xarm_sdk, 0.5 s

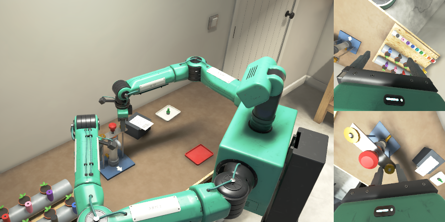R 671 -147 230, -1 -1 -100, 55 -84 0, 37. L 584 241 350, 0 0 -100, 0 100 0, 110. Base. Camera 14 989 1346, 28 -74 -61, -91 -41 7
right.set_servo_cartesian([671.1, -147.2, 230.3, 180.0, 0.6, 33.1])
right.set_gripper_position(287)
left.set_servo_cartesian([584.2, 241.4, 349.9, -180.0, -0.2, -180.0])
left.set_gripper_position(850)
base.move(0.0, 0.0, 0.0)

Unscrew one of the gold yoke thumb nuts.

right.set_servo_cartesian([670.7, -146.9, 231.1, 179.4, 0.0, -31.2])
left.set_servo_cartesian([584.4, 241.3, 350.6, -180.0, -0.1, -180.0])
base.move(0.0, 0.1, 0.0)
